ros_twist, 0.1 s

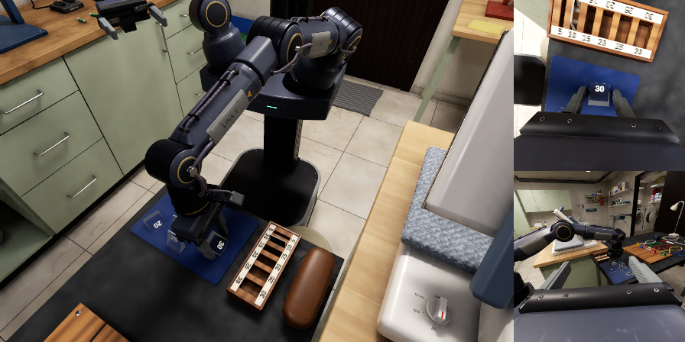R 373 -208 290, 51 86 -7, 86 -51 1, 110. L 677 126 21, 0 22 -98, 100 1 0, 51. Camera 924 328 584, -61 -26 -75, -39 92 -1

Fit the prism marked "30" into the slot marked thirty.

right_twist: {linear: {x: 0.000, y: 0.000, z: 0.000}, angular: {x: 0.00, y: 0.00, z: 0.00}}
right_gripper: {position: 0.110}
left_twist: {linear: {x: 0.000, y: 0.016, z: 0.013}, angular: {x: -0.63, y: 0.02, z: 0.01}}
left_gripper: {position: 0.051}
